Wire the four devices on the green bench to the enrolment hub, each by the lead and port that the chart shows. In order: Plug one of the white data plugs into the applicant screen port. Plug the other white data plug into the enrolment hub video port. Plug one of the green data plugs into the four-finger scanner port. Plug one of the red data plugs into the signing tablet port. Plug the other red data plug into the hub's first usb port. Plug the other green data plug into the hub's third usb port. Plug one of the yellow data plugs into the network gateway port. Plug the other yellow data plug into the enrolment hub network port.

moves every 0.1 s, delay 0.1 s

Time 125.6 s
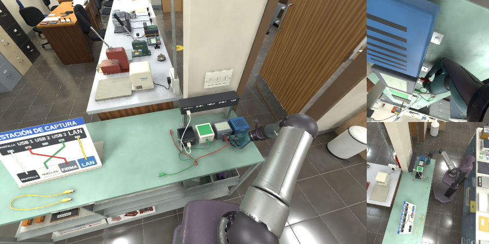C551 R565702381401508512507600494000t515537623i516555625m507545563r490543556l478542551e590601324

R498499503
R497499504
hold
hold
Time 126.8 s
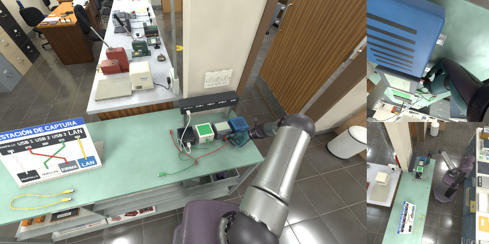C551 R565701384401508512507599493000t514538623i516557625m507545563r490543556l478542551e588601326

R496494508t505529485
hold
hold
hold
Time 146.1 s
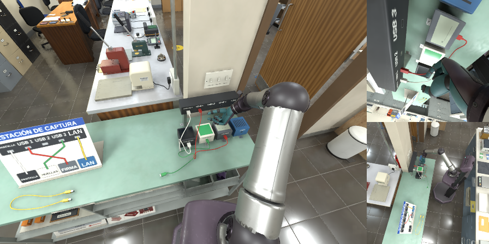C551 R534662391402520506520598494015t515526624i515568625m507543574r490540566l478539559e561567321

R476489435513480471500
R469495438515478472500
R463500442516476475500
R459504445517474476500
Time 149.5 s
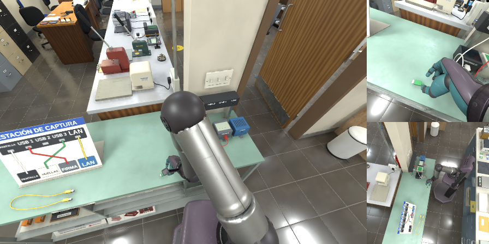C551 R476698328461591489475501597015t515526624i515568625m507543574r490540566l478539559e497565308

R489524499501489500500
R491522499500492500500
R495520499500495500500e490522510
R498517499
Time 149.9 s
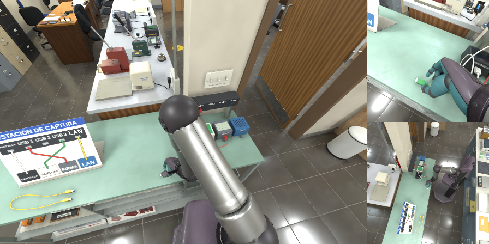C551 R473705328462592486465500594015t515526624i515568625m507543574r490540566l478539559e495572312

R500511499
hold
hold
hold
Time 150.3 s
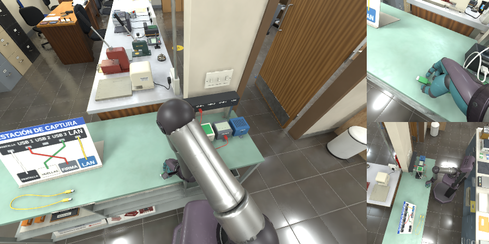C551 R472709328463591485463500593015t515526624i515568625m507543574r490540566l478539559e493576314

Rt500505500i500495500
hold
Ri500495500
R500501499t499505500i500495500
Ri500495500
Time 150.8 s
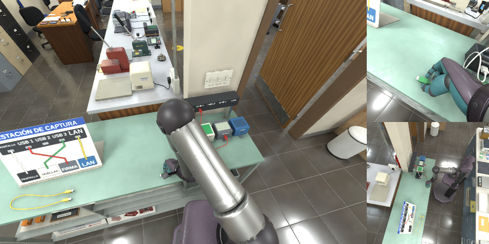C551 R472709328463592485463500593009t516529624i515564626m507543574r490540566l478539559e493576314

Rt499505500i501494500
Rt499501499i500498499
Rt500510497i502490497m500500499r500500499l501500499
Rt501519493i503481492m500500497r500500497l501501497
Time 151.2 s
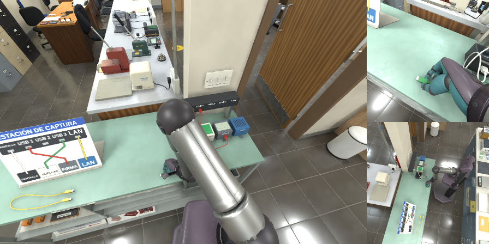C551 R472709328462591485463500593006t516531625i516561626m507543574r490540566l478539559e493576314

Rt501526490i504476490
Rm500500497r500500497l501500497
Rm500500497r500500497l500500498
Rt502524491m500500497l500500498
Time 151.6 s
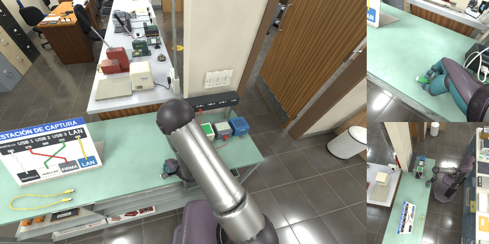C551 R472709328463592485463500593003t516533624i518559625m507543571r490540563l479540556e493577314

Ri501477489m500500497r500500497l500501498
hold
Rm500500497r500501497l500501498
hold
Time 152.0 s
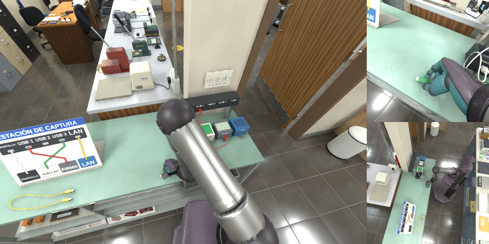C551 R472709328463591485463500593003t516533624i517559625m507543567r490540559l479540553e493576314

R502495499t503524491m500500497r500501498l500501498
R504483500501502500500
R513473501501507500500t503522492i503480492m500501498r500501499l500501499
R528469504500516501500t502515495i502487495
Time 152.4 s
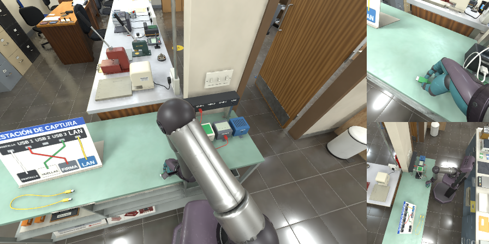C551 R473707328463592485464500593003t516533624i517558625m507543564r490541557l478541551e494575313

R543471506500525501500t501511497i500490497m500501499r499501499
R553473508500531501500r499501499e514476488
R558474509500535500500t502512497i501488496e512477485
R561474509500536500500t502514496i503485495e513476484
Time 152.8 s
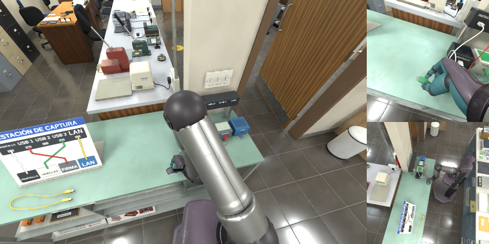C551 R484697331459591495487500599005t516533624i516560626m507545563r490542556l478542551e499565309

R562474512500537500500t502517494i503483493
R564474516500536500500t501519493i503480492
R565475520500535500500t502522492i504479491
R566475523500533500500t502524491i505477490
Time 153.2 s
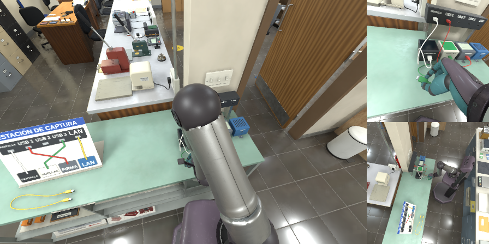C551 R505689336461591512529500596004t517533624i516559625m507545563r490543556l478542551e505557304

R566475526500532499500i502476489
R566475527500532499500t504523491
R565475527500531500500i504477490
R565476527500531500500
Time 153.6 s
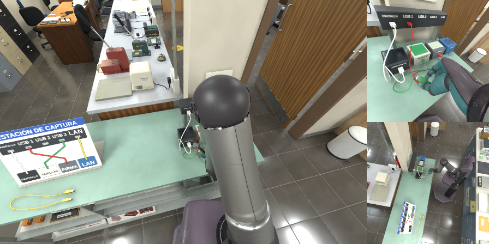C551 R527681345468591526563500577004t517533624i516559625m507545563r490543556l478542551e515549298

R565474527499529503500
R566469524497526509500t502523491i500476489
R561468530496521513500
R549472546494517511500t505521492i501478490
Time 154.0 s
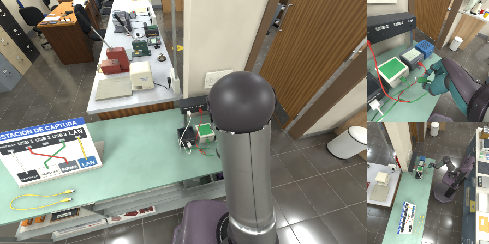C551 R549672355475591534586504551003t516534624i519559626m507545563r490543556l478542551e521544293

R533481565494515505500t503515495i503485495
R517490578496515498500t501511496i502489496
R507497581499515493500t499514495i502486495r500501500e420565550
R501502579503516489500t500517494i503483493e418581547
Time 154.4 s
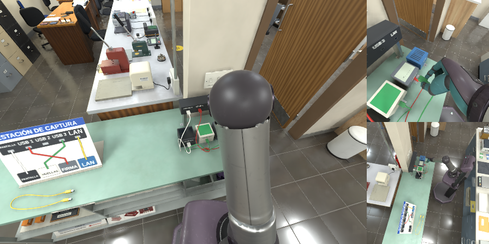C551 R562665375473590533593515533004t519533624i516559625m507545563r490543556l478542551e517548299

R498505572505514488500t500519493i504481492e430586539
R495507560505511489500t500521492i504479491e448578529
R494507547504507492500t500524491i503477490
R495505536
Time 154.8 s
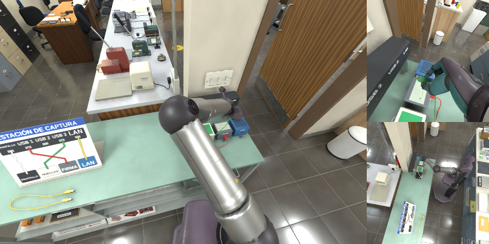C551 R563666400491591539599503517004t518533624i518559625m507545563r490543556l478542551e493575312

R496503526
Rt502524491
R499500505t502518494i501482493
R500499500501500500500t501510497i499490496
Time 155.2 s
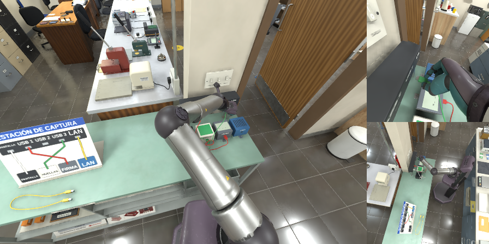C551 R561668411496591541599499514004t517533624i518559625m507545563r490543556l478542551e490586317

R501499499
hold
Ri502489497
hold
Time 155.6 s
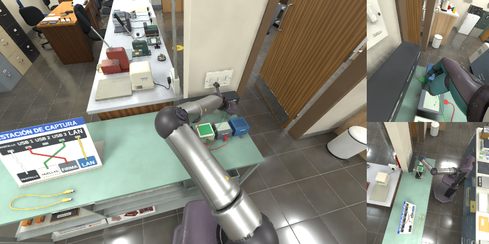C551 R561668411496591542599498514004t518533624i516560625m507545563r490543556l478542551e489586317

hold
hold
R500499500499499500500
R500498502498497500500t500511497i502488496
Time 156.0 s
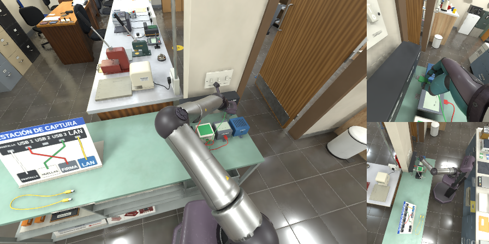C551 R561668411496591542599498514004t518533624i516560626m507545563r490543556l478542551e489586317

R500498503497496500500
R500498503497495500500
R499498503497495501500
R499498503497495501500
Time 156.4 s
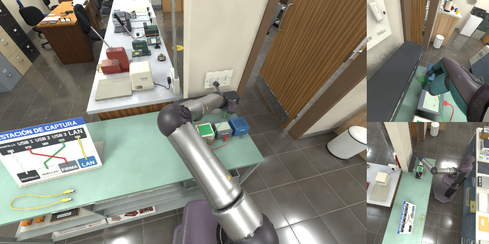C551 R560668412494592538598499518005t517533624i516560626m507545563r490543556l478542551e491585318

R500498503497496500500
R500499503497496500500
R499499503
R499499504
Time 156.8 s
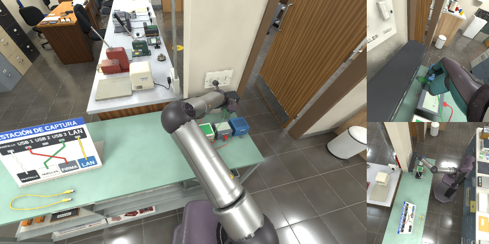C551 R560667414492593535597500523005t517533624i516560626m507545563r490543556l478542551e494583319

R500499503
R501499503
R501499502
hold
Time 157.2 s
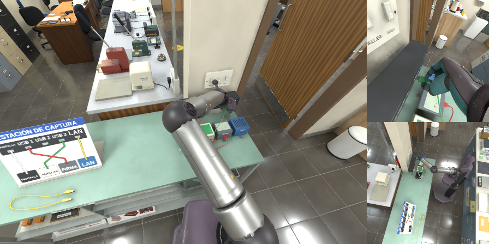C551 R559667415491594534597500524005t517533624i516560626m507545563r490543556l478542551e495583319

R500499501
R499498500t501513496i501486495
R499498501t501515495i502484494
R499499501t502518494i503481493
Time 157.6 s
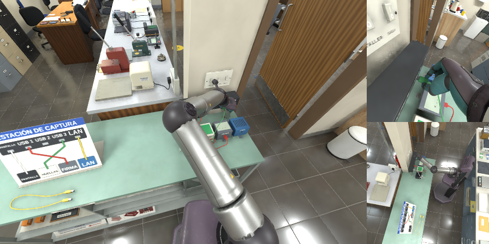C551 R559667416491594534597500524004t516533624i516560625m507545563r490543556l478542551e495584320

R499500502t503520492i504479491
R499501503t503523491i505476490
Rt503525490i505474488
hold
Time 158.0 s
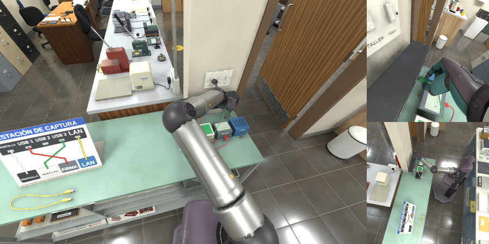C551 R559667416492594534597500524003t516534624i515559625m507545563r490543556l478542551e495584320

R499500502
hold
hold
R498500502t505530486i506469484
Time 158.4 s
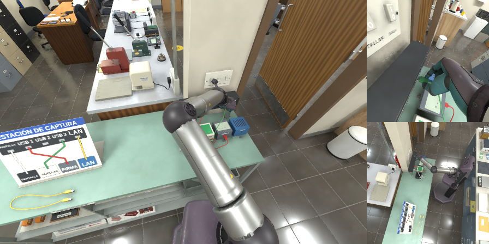C551 R559667417492594534597500524003t515534624i516559625m507545563r490543556l478542551e495584321

R497501504t506531486i507468483
R495501506t506531485i507467482
R493501508
R492501509
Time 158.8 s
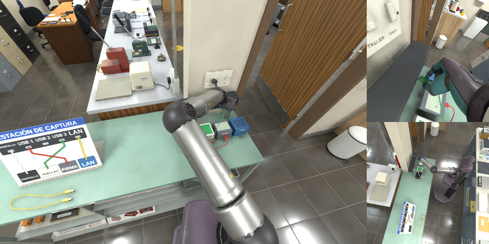C551 R559667417492594534597500523003t515534624i516560625m507545563r490543556l478542551e494585321

R491501510
hold
hold
hold
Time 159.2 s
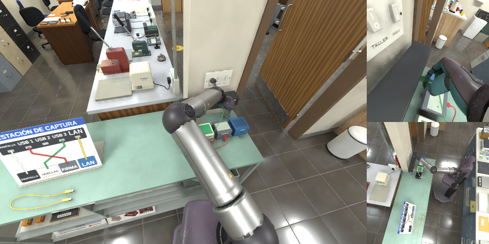C551 R557668419492594534597500523002t514536623i515561626m507545563r490543556l478542551e494587322

hold
R494501506t507529487
R494501507
R493501508
R493501509t505530485
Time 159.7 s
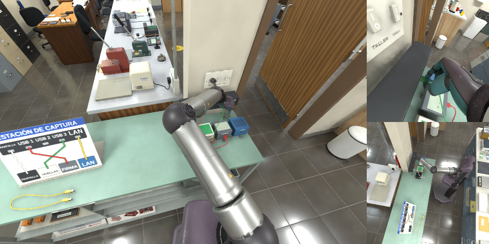C551 R557667419492594534597500523002t514536623i515561626m507545563r490543556l478542551e494587322

hold
hold
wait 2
R494501503t504515494i503481493
R495501500t501500500i500499500
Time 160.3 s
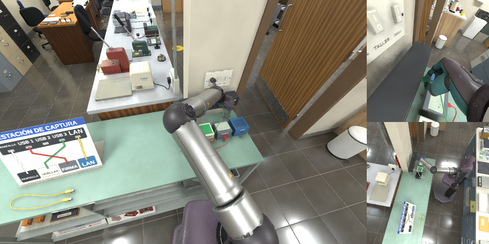C551 R557667420492594534597500523002t511537622i515562626m507545563r490543556l478542551e494587322

R496501497t500498500i500502500
R498501494t501495500i500502499
Rt501492501i500502499m500500502r500499502l500499501
R500500494t502493502i500500499m500499507r500500504l501497503
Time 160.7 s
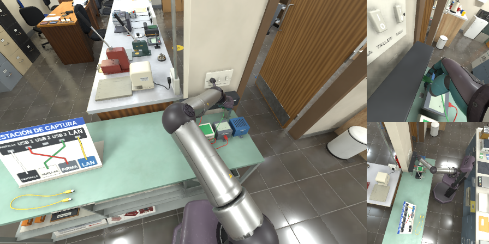C551 R557668419492594534597500524006t511535622i515568626m507545563r490543556l478542551e494586321

Rt503495502m500498508r500499504l500499503
R501498496i501497499r500497504l501498504
R502490492t502499500m500499503r500497504l501499505
R503480486i500496499m499500502r500499505
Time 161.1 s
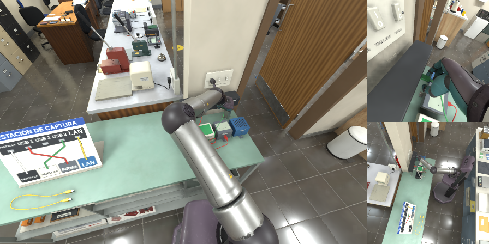C551 R557668418491594534597500524014t514527624i515569625m507543570r490541561l478540554e494585320

R506474475m499500502l500501503
R509475464i500498500r500500502l500500502
R513483450i500500501m500501502r500500501
R516491439
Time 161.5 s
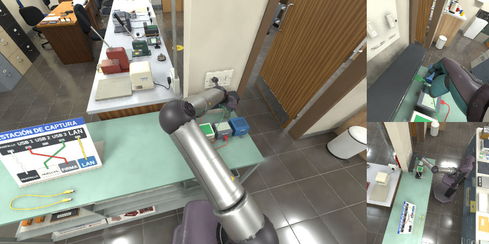C551 R559660409491593534597500524012t514527624i515567625m506542573r490540566l479539559e493574312

R517497431
R517499428
R517500427
R518500428
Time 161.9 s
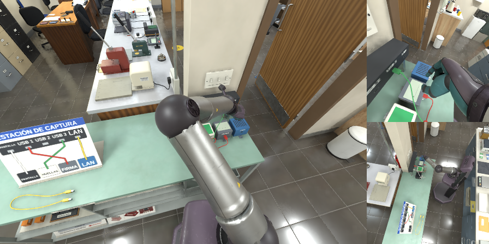C551 R564658390491593535597500524013t514527624i515567626m506543574r490540566l479539560e495564304

R517501432
R515500438
R512500450
R509500463
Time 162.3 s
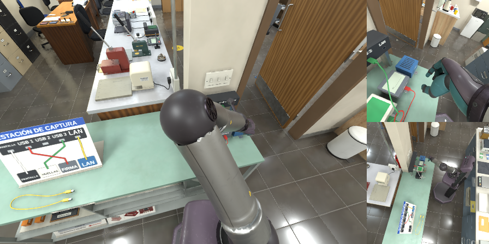C551 R569659367491593535597500524013t514527624i515567626m506543574r490540566l479539560e500553294

R505500479
R503500490
hold
hold
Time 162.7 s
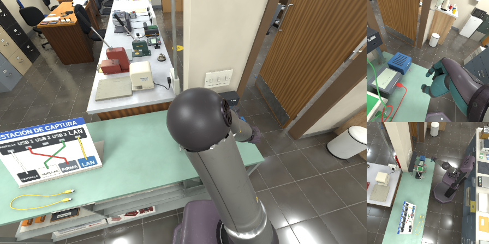C551 R571659357491593534597500524013t514527624i515567626m506543574r490540566l479539560e503549289

hold
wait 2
B498504500
B495512500
B491521500
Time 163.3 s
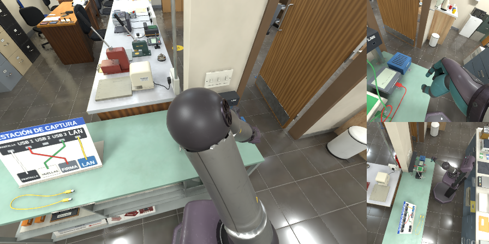C551 R571659357491594534597500524013t514527624i515567626m506543574r490540566l479539560e503549289

B488530500
B484537500
B481544500
B478550500
